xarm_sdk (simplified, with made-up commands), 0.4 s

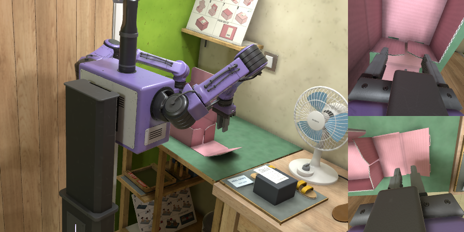R 495 -156 140, 17 4 -98, -12 -99 -6, 21. L 557 165 101, 1 0 -100, -99 15 -1, 74. Base. Camera -941 -1041 864, 72 58 -38, 66 -75 10
right.set_servo_cartesian([495.4, -155.6, 139.6, -176.4, -9.3, -7.5])
right.set_gripper_position(194)
left.set_servo_cartesian([557.2, 165.2, 100.9, -179.7, 0.0, -98.6])
left.set_gripper_position(670)
base.move(0.0, 0.0, 0.0)

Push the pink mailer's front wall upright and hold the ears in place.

right.set_servo_cartesian([493.4, -260.6, 88.5, -175.6, -0.6, -8.2])
right.set_gripper_position(139)
left.set_servo_cartesian([557.4, 166.6, 87.1, -180.1, 0.0, -98.6])
left.set_gripper_position(672)
base.move(-0.1, 0.0, 0.0)
